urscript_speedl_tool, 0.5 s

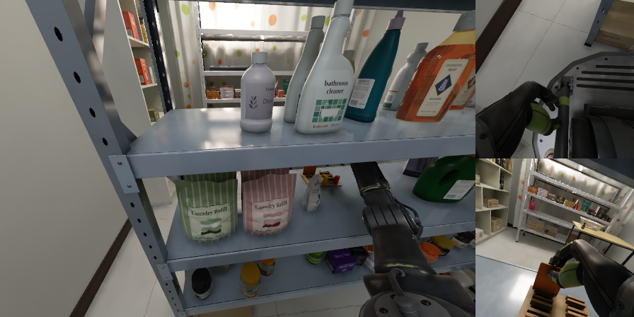R 379 402 709, -35 86 36, 3 -37 93, 0, tips 15 40 124, 25 54 126, 6 53 125, -10 40 61, -21 39 55. L -180 966 -141, 56 82 -4, 73 -52 -44, 17, tips 15 -30 124, 23 -62 125, 6 -63 125, -10 -41 66, -21 -39 60. Base. Head -29 29. Camera 1286, 0 48 88, 100 0 0

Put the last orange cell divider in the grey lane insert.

speedl(in_tool([0.022, 0.005, -0.068, -0.12, 0.00, -0.06]), a=5) # right
rq_move(255) # right
set_thumb([0.000, 0.000, 0.000]) # right
set_index([-0.001, -0.003, 0.000]) # right
set_middle([0.000, 0.000, 0.000]) # right
set_ring([0.000, 0.002, -0.008]) # right
set_little([-0.001, 0.000, -0.004]) # right
speedl(in_tool([0.000, 0.000, 0.000, 0.00, 0.00, 0.00]), a=5) # left
rq_move(209) # left
set_thumb([0.000, 0.000, 0.000]) # left
set_index([0.000, 0.000, 0.000]) # left
set_middle([0.000, 0.000, 0.000]) # left
set_ring([0.000, 0.000, 0.000]) # left
set_little([0.000, 0.000, 0.000]) # left
set_base([0.000, 0.000, 0.000])
set_head([0.00, 0.00])
